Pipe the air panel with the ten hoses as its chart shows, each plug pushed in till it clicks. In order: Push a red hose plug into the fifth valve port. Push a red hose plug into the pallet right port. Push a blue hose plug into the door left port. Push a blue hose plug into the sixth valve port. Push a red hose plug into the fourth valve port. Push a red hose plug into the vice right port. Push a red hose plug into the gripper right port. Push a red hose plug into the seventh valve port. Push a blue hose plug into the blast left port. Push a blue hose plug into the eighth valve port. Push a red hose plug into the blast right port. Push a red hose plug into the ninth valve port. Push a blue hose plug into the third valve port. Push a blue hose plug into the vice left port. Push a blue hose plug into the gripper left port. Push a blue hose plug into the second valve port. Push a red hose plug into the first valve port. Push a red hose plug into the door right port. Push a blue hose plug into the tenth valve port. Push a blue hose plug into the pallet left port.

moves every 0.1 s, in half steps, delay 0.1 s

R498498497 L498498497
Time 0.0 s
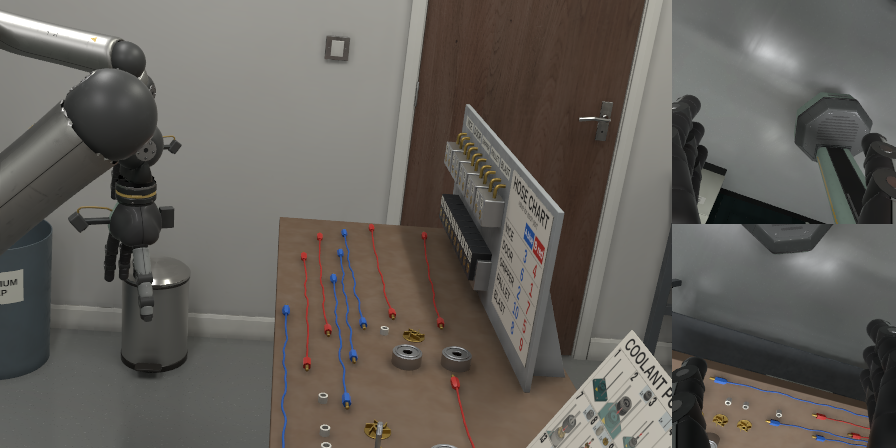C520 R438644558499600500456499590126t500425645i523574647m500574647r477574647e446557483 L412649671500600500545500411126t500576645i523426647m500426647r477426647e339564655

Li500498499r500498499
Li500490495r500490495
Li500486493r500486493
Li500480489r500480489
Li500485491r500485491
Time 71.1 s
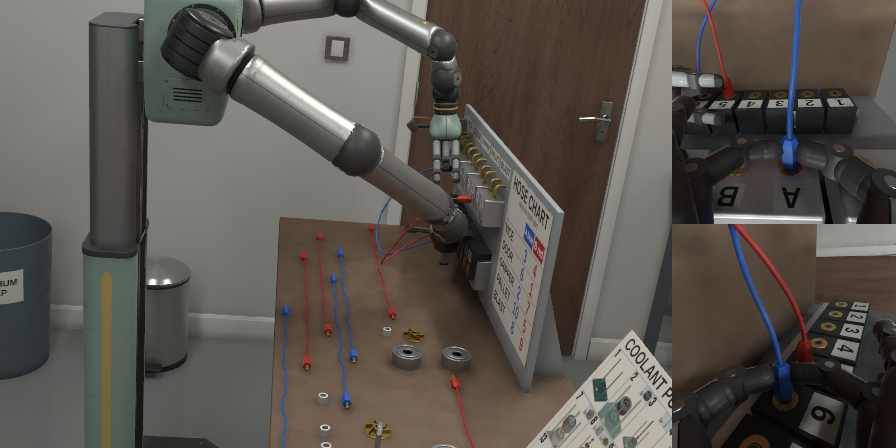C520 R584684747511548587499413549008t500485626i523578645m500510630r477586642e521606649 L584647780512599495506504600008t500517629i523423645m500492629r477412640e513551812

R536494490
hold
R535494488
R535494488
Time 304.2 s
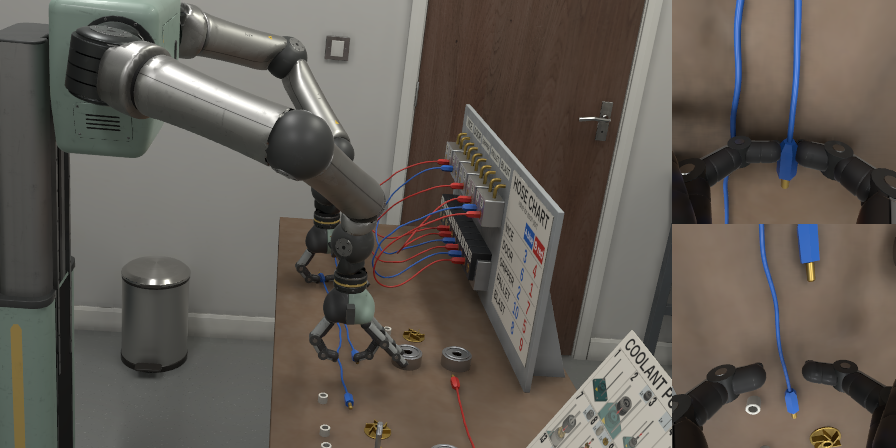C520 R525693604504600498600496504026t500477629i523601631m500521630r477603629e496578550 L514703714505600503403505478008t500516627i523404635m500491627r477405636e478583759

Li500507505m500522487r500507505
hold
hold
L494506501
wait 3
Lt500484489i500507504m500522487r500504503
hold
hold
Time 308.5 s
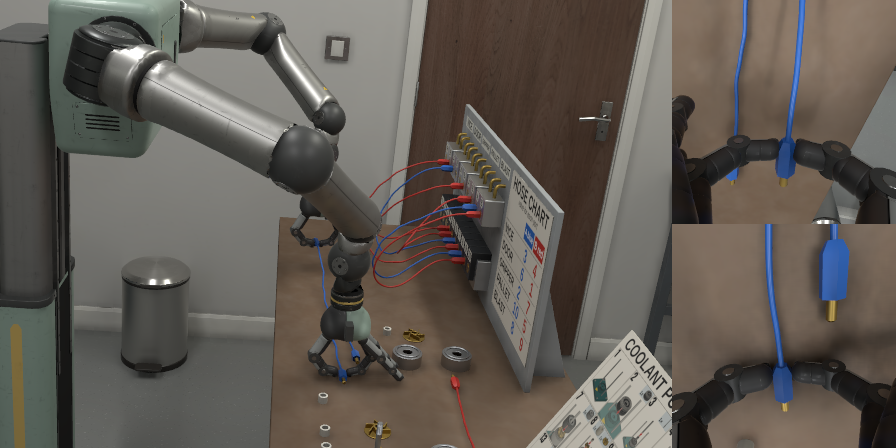C520 R524704609504600499599496511012t500483628i523600631m500513631r477603629e497586555 L508688732504600503403505478008t500515628i523422645m500490629r477411640e464573774

Rt500513492i500496503m500477483r500494505
Rt500515492i500494505m500476483r500493506
R498502497t500516492i500493505m500476484r500493505
R498504497t500517491m500477486r500494505
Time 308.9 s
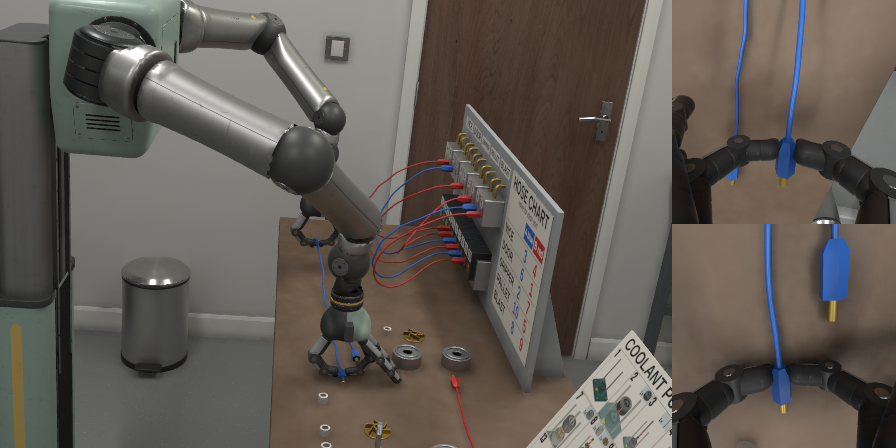C520 R524704609504600499599496511008t500483627i523597634m500509627r477597634e497586555 L508688732504600503403505478008t500515628i523422645m500490629r477411640e464573774

Ri500494505m500478487r500494505
Ri500493505r500493505 L499498498
hold
hold
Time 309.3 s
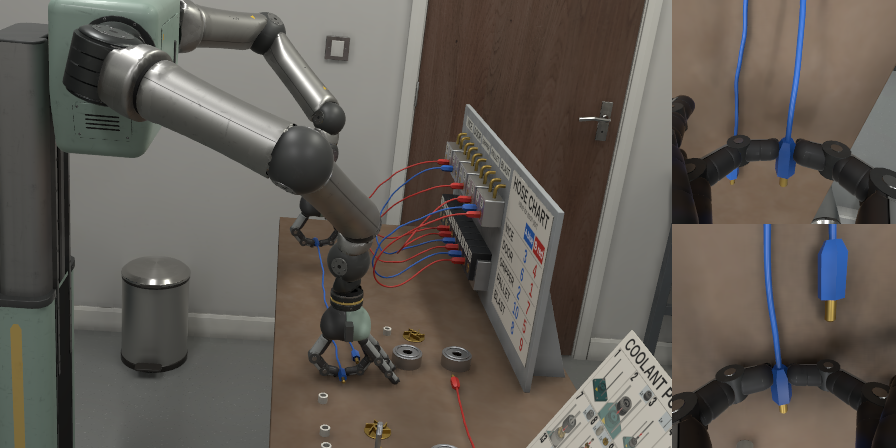C520 R525704609505600499599495511008t500484628i523594636m500509628r477593637e497586555 L508688732504600503403505478008t500515628i523422645m500490629r477411640e464573774

Rt500517489i500493504
hold
hold
R492506495i500493504r500497502 Lt500483486m500521489
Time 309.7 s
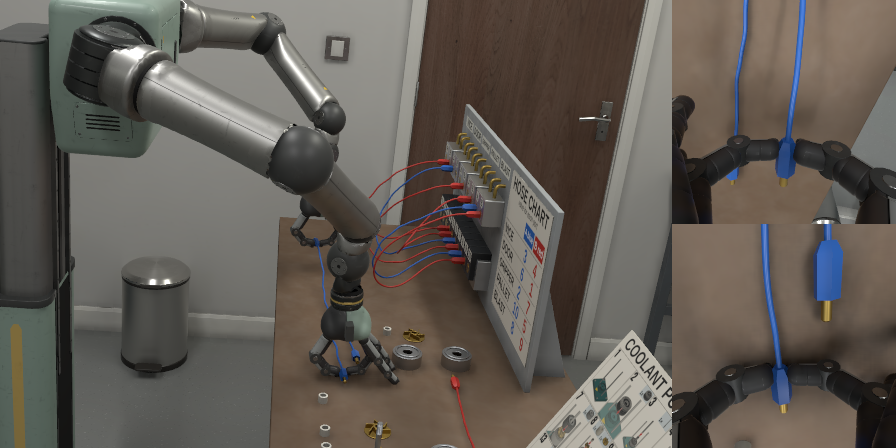C520 R525704609506600499599494511008t500484628i523592637m500509628r477591638e497586555 L508688732504600503403505478008t500515628i523422645m500490629r477411640e464573774

hold
hold
hold
Lt500484487m500523486
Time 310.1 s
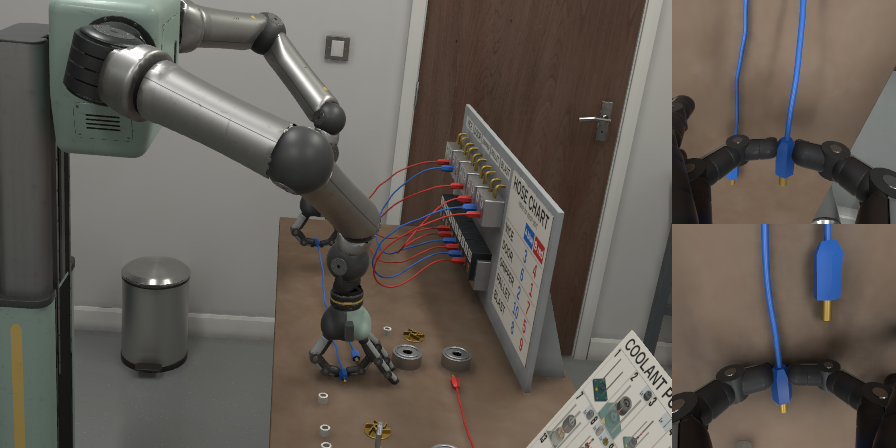C520 R525704609506600499599494511008t500484628i523591638m500509628r477591638e496586555 L508688732504600503403505478008t500514626i523422645m500488632r477411640e464573774

Lt500485489m500525484
hold
hold
R493500497 L498492497m500525482
R493492497t500517488i500493504m500478487 L498486497
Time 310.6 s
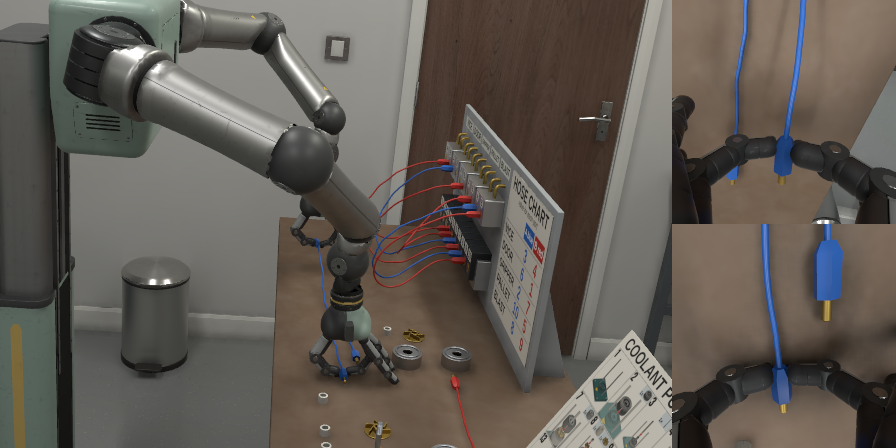C520 R525704609506600499599494511008t500484628i523591638m500509628r477591638e496585555 L508688732504600503403505478008t500514626i523422645m500488632r477411640e464572774

R491472501499496503500 L498470492499504498500
R490446503501490502500i500493504 L496454486498508497500
R488418507505480497500i500493503 L495448475496520489500
R484400508508470493500e494436462 L491448466491532482500
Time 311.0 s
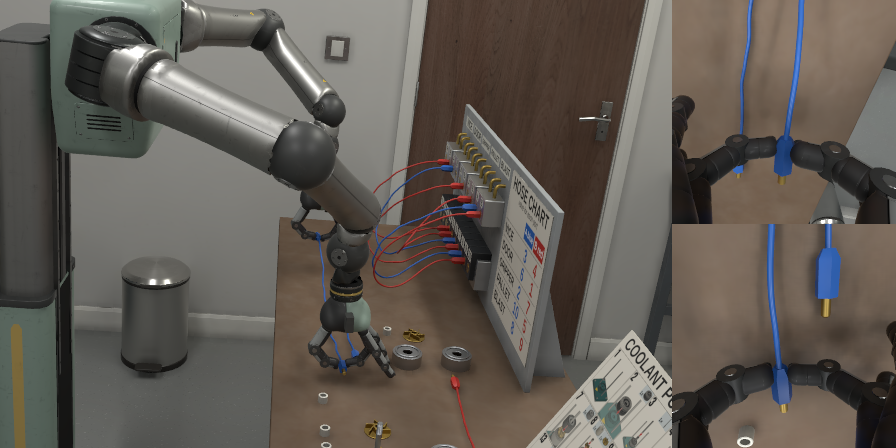C520 R524696609506600500598494517008t500484628i523584642m500510628r477586642e496579551 L508681730507600501402507483008t500514626i523422645m500488632r477411640e460569777

R479392508507462491500i500495503m500478487e490430459 L487448459489538478500
R478392511508458490500e483434456 L489450458488542477500t500486490m500526481
R478402511510456489500e478444455 L491456457488544477500
R478412511510452489500e476454460 L491462457487544475500
